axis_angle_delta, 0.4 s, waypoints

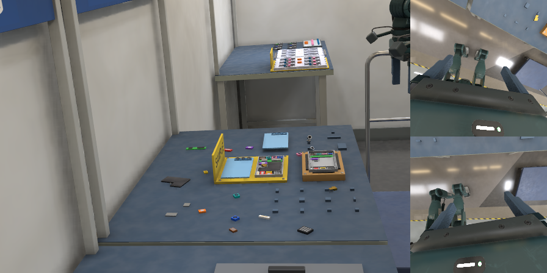R 281 -389 241, 0 0 -100, 0 -100 0, 110. L 350 -39 269, 0 0 -100, 0 -100 0, 110. Base. Camera 837 1114 592, 0 -96 -29, -100 3 -9

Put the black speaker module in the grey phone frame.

right position: 0.0 0.0 0.0
left position: 0.0 0.0 0.0
base: 1.5 -4.0 0.8
